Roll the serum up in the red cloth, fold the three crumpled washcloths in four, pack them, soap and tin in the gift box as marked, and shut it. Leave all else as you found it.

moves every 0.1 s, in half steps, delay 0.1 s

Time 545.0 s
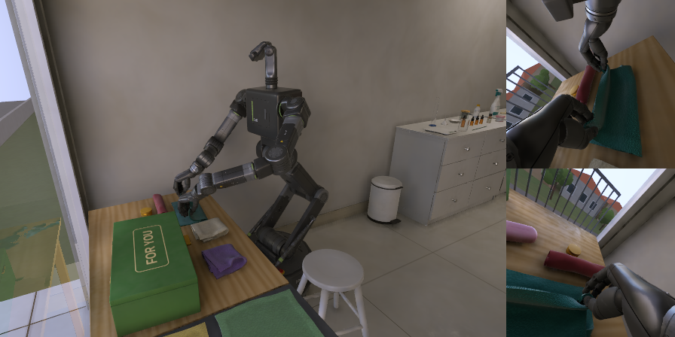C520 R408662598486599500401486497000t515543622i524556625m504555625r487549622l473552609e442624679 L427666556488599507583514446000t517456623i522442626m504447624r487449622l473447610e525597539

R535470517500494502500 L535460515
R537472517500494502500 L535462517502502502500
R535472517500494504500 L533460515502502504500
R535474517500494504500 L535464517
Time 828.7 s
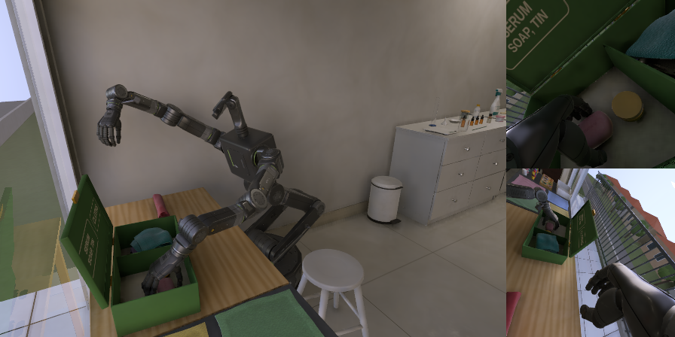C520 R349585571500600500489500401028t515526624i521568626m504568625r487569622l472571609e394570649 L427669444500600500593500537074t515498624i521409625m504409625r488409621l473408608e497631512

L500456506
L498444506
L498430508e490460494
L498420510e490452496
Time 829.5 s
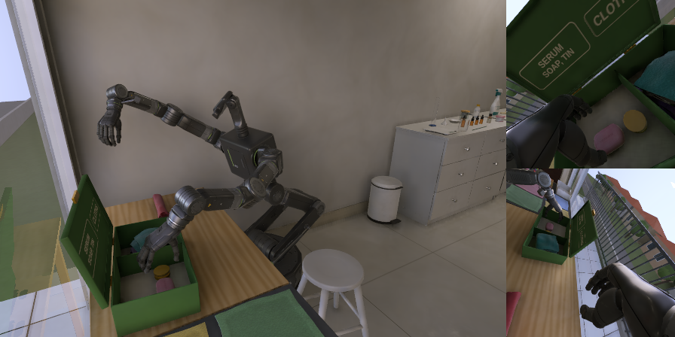C520 R349586571500600500489500401028t515526624i521568626m504568625r487569622l472571609e394571649 L426648446501600500593499537074t515498624i521409625m504409625r488409621l473409608e496620511

hold
L502496506
L501484514498500502500
L497468526498500504500
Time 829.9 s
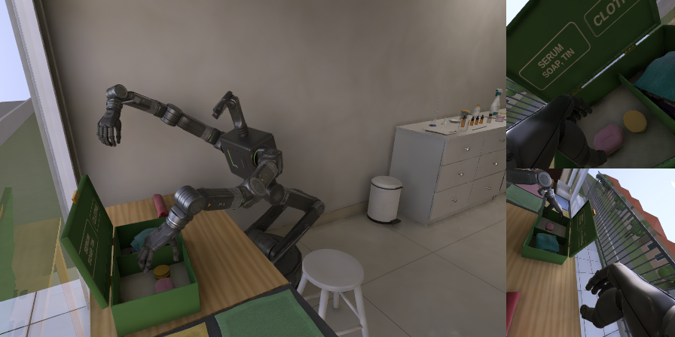C520 R349585571500600500489500401028t515526624i521568626m504568625r487569622l472571609e394570649 L426647446500600500593500537074t515498624i521409625m504409625r488409621l473409608e496620511

L494462538498500506500
L488462547498500506500
L486466555498500506500
L484466563498500506500
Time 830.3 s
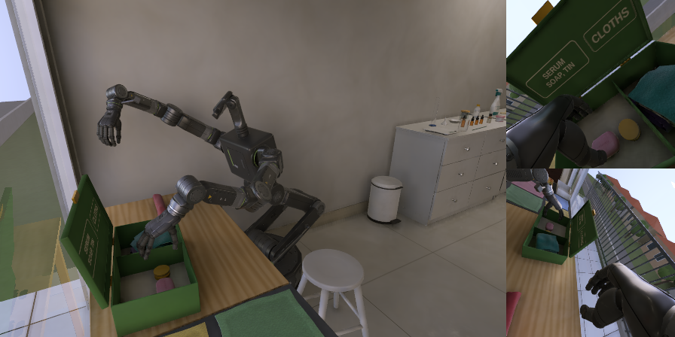C520 R349585571500600500489500401028t515526624i521568626m504568625r487569622l472571609e394570649 L423639456496600498593505537074t515498624i521409625m504409625r488409621l473409608e502624510

L483468573498500504500
L481470579498500504500
L479472585498500506500
L477474587500498506500
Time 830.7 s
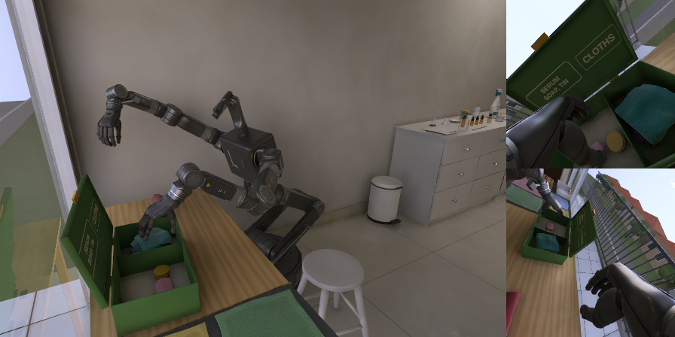C520 R349585571500600500489500401028t515526624i521568626m504568625r487569622l472571609e394570649 L419634472492600496592509537074t515498624i521409625m504409625r488409621l473409608e505629509

L476476593500500504500e496508500
L474478599498500504500e492506502
L474482601498500504500e484508505
L472482605498500506500e476508507
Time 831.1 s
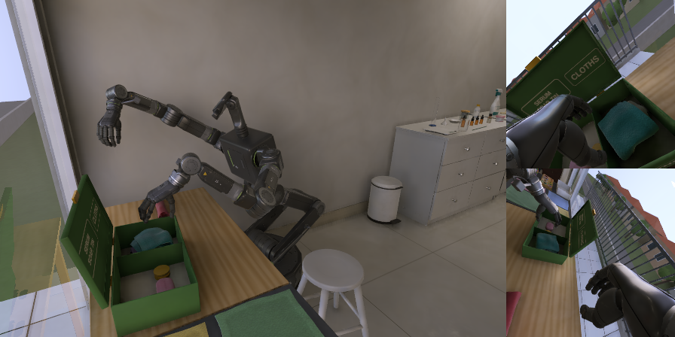C520 R349585571500600500489500401028t515526624i521568626m504568625r487569622l472571609e394571649 L413629492488599495592513538074t515498624i521409625m504409625r488409621l473409608e504630510

L472488607498500506500e470508509
L470490611
L470492611500500504500
L470494611498500504500
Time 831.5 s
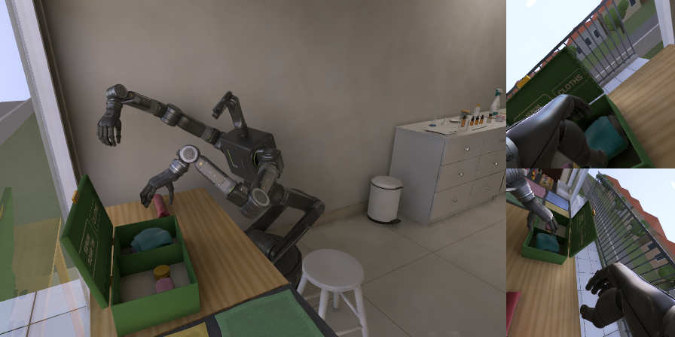C520 R349585571500600500489500401028t515526624i521568626m504568625r487569622l472571609e394571649 L407628515485599493591517538074t515498624i521409625m504409625r488409621l473409608e497632512

L470496613498500506500
L472498611498500506500
L472502609498500504500
L472506607498500504500
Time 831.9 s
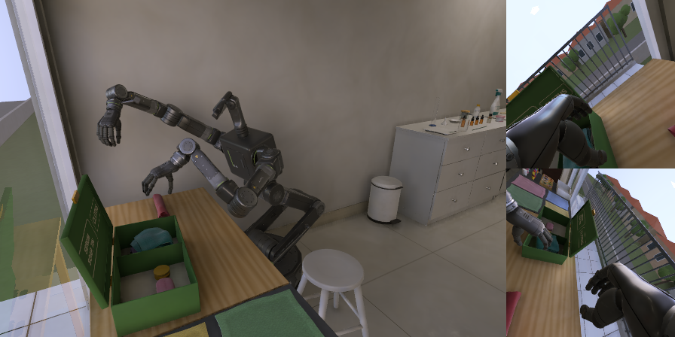C520 R349585571500600500489500401028t515526624i521568626m504568625r487569622l472571609e394571649 L400628538481598492590521538074t515498624i521409625m504409625r488409621l473409608e485633517

L474510605498500504500
L474512601498500504500e443500538
L474516597498500504500e446500540
L476518591e448500542
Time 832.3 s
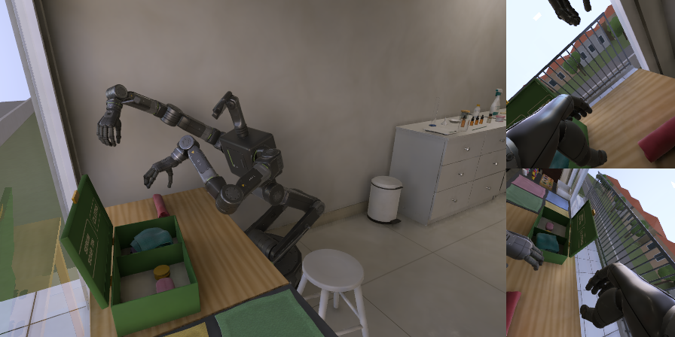C520 R349585571500600500489500401028t515526624i521568626m504568625r487569622l472571609e394570649 L394631560478597490589524538074t515498624i521409625m504409625r488409621l473409608e472633526

L477522587e455484534
L479524581e465460523
L481528575e471454519
L485530569e473458521
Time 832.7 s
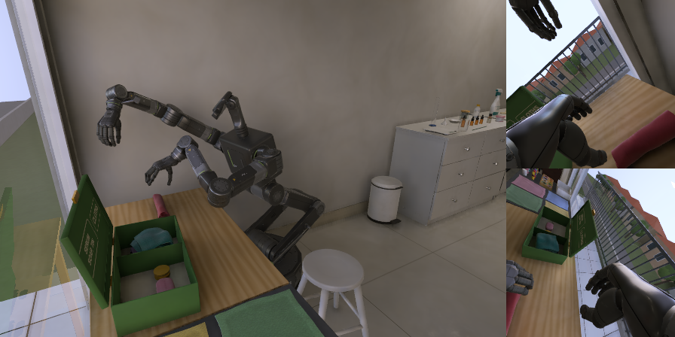C520 R349585571500600500489500401028t515526624i521568626m504568625r487569622l472571609e394571649 L389637577478597490589524538074t515498624i521409625m504409625r488409621l473409608e464626532

L484536561e475470523
L486540551502498500500e475494527
L490544542
L491546534
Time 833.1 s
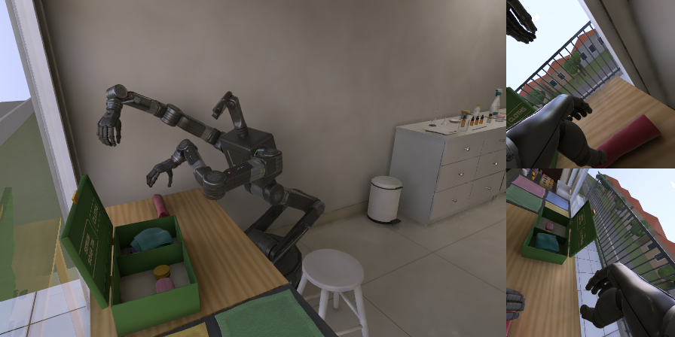C520 R349586571500600500489500401028t515526624i521568626m504568625r487569622l472571609e394571648 L385646589478597490589524539074t515498624i521409625m504409625r488409621l473409608e458624537

L495550524
L499550516
L500532508
hold
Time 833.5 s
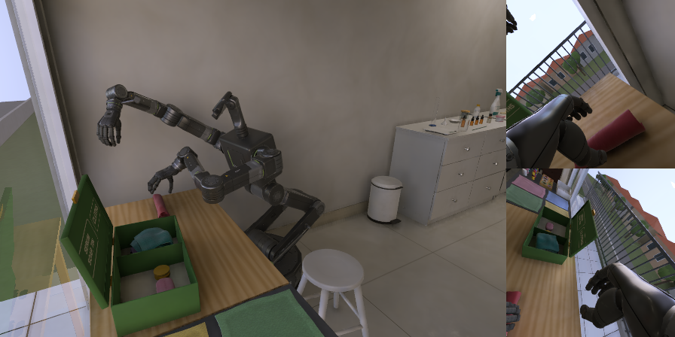C520 R349586571500600500489500401028t515526624i521568626m504568625r487569622l472571609e394571648 L384655593478597490589524539074t515498624i521409625m504409625r488409621l473409608e457630540

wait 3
L502498498
L502500496
L504500494
hold
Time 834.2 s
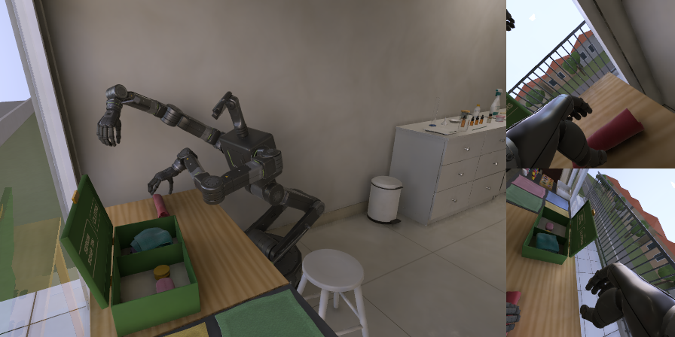C520 R349585571500600500489500401028t515526624i521568626m504568625r487569622l472571609e394571648 L384656592478597490589524539074t515498624i521409625m504409625r488409621l473409608e458630540

hold
L500500500
L498518500
L496538498e504516500
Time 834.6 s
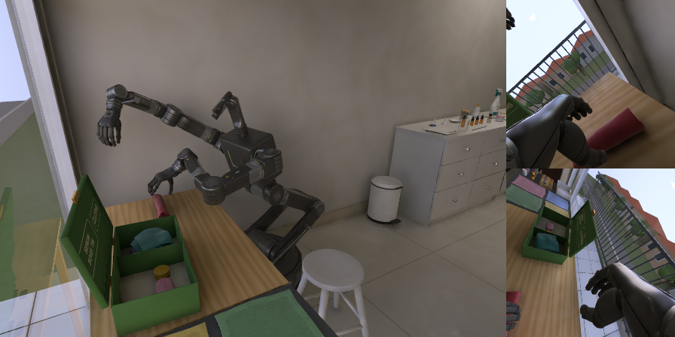C520 R349585571500600500489500401028t515526624i521568626m504568625r487569622l472571609e394571648 L384656592478597490589524539074t515498624i521409625m504409625r488409621l473409608e458631540

L494548496e506520500
L492548494e508522500
L496538496
L498526496
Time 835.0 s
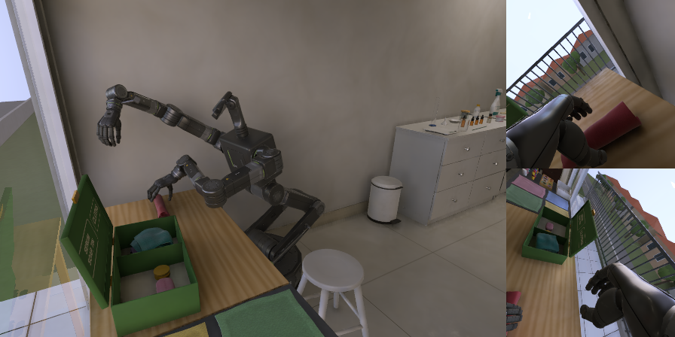C520 R349585571500600500489500401028t515526624i521568626m504568625r487569622l472571609e394571649 L382667591478597490589524539074t515498624i521409625m504409625r488409621l473409608e459635540

L498520498
L498520498
L500512500
hold
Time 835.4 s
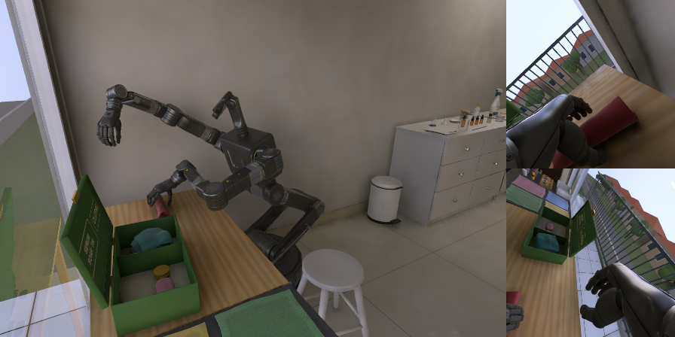C520 R349586571500600500489500401028t515526624i521568626m504568625r487569622l472571609e394571649 L381672591478597490589524539074t515498624i521409625m504409625r488409621l473409608e460638540

hold
Lt500497500i500503500m500503500r500503500l500503501
Li500501500m500501500r500505500
Lt500491500i500504500m500502500
Lt500496500m500504500
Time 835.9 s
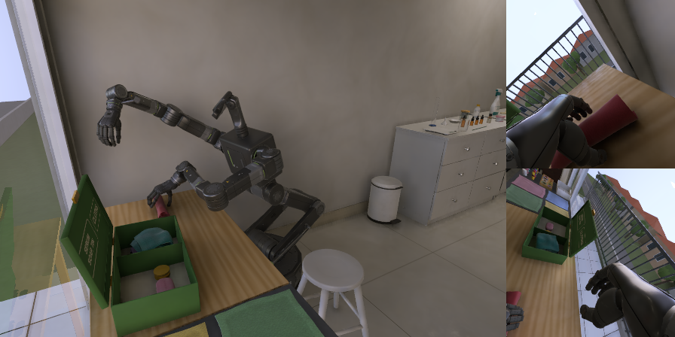C520 R349585571500600500489500401028t515526624i521568626m504568625r487569622l472571609e394571649 L381672591478597490589524539070t515495624i521411625m504410625r488412621l473412610e460638540

Lt500494500i500504500m500503500
Lt500501500i501501500
Lt500496500i500502500r500504500l500502499
Lt500491500i500505500m500502500r500505500l500504499
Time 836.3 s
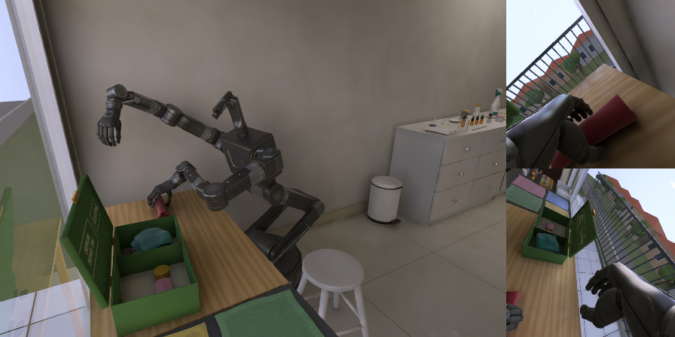C520 R349585571500600500489500401028t515526624i521568626m504568625r487569622l472571609e394571649 L381672591478597490589524539062t515491624i521414625m504413625r488413621l473413610e460638540

Lt500497500i500505500m500505500l499500499
hold
Lt500499500i500504500m500505500r500504500l499502499
Lt500496500i500505500m500505500r500505500l500505500
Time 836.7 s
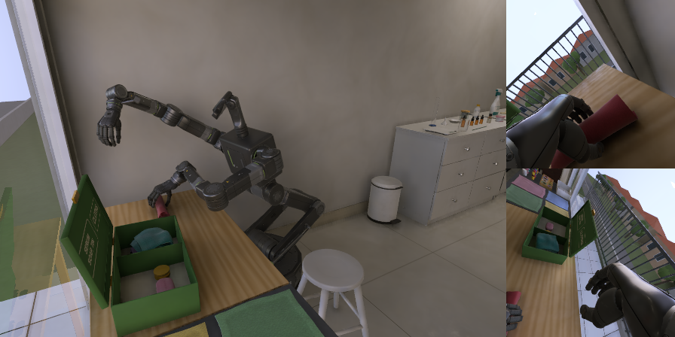C520 R349585571500600500489500401028t515526624i521568626m504568625r487569622l472571609e394571649 L381672591478597490589524539053t515486624i521419625m504417625r488418621l472414609e460638540

Lt500496500i500505500m500505500r500505500
Lm500505500l500504500
Lt500498500i500502500m500501500r500505500l500506500
Lt500492499i500504499m500501500r500505500l500506500
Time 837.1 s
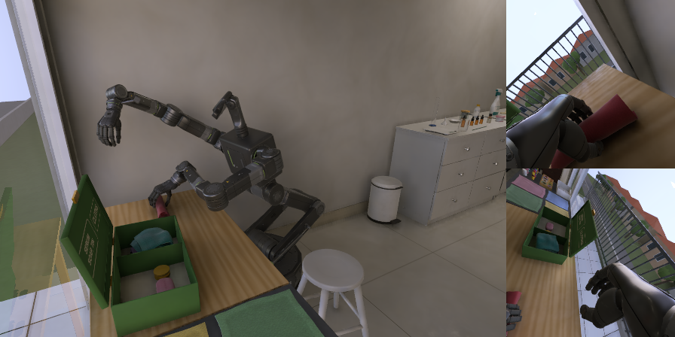C520 R349585571500600500489500401028t515526624i521568626m504568625r487569622l472571609e394571649 L381672591478597490589524539044t515483624i521424625m504423625r488423622l472421609e460638540

Lt501486498i500508499m500502500l500505500
Lt501483497i500509499m500504500r500503500
Lt501483496m500504499r500504500l500502500
Lt501483496i500511498m500504499l500502500
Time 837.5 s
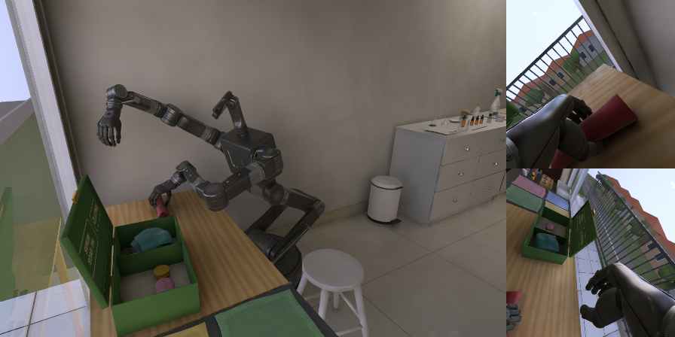C520 R349585571500600500489500401028t515526624i521568626m504568625r487569622l472571609e394571649 L381672591478597490589524539041t516480624i521425626m504425625r488425622l472427609e460638540

Lt501482496r500505500
Lr500504499
hold
Lr500504499
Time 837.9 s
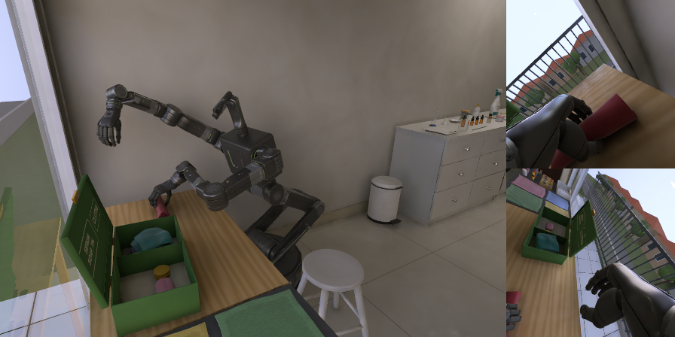C520 R349585571500600500489500401028t515526624i521568626m504568625r487569622l472571609e394571649 L381672591478597490589524539040t516480624i521425626m504425625r487426622l472428609e460638540

Lr500503499
hold
hold
hold
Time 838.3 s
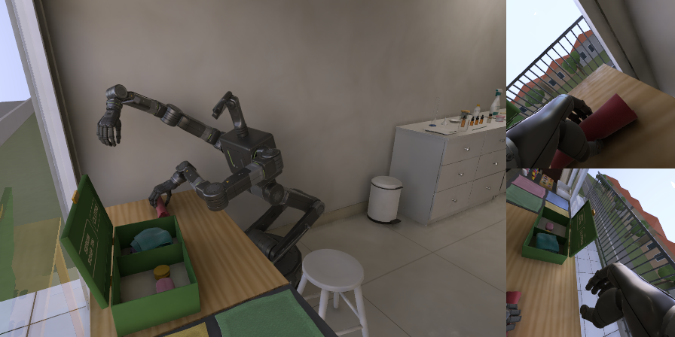C520 R349586571500600500489500401028t515526624i521568626m504568625r487569622l472571609e394571649 L381672591478597490589524539040t516480624i521425626m504425625r487426622l472428609e460638540

hold
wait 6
L502488500
L502478500
L502472500
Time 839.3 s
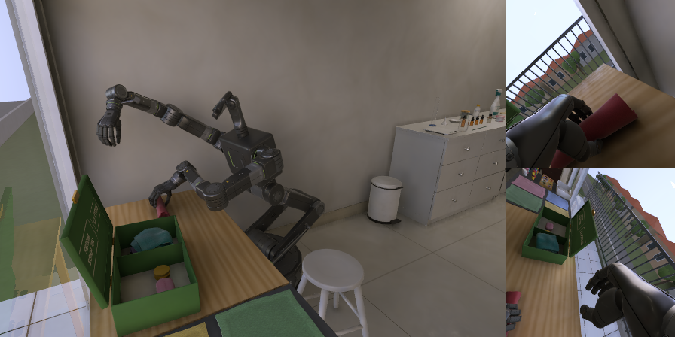C520 R349586571500600500489500401028t515526624i521568626m504568625r487569622l472571609e394571649 L381671591478597490589524539040t516480624i521425626m504425625r487426622l472428609e459637540

L502470500m500504499
L502470500
L502472500
L502474500
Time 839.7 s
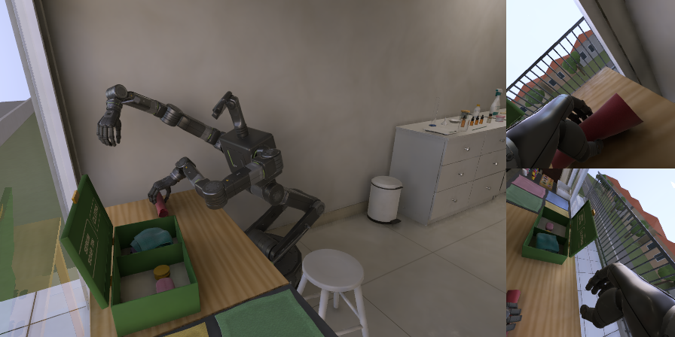C520 R349585571500600500489500401028t515526624i521568626m504568625r487569622l472571609e394571649 L381665591478597490589524539040t516480624i521425626m504425625r487426622l472428609e459635540

L502472500
L502472502e496482498
L504474502
L504482500
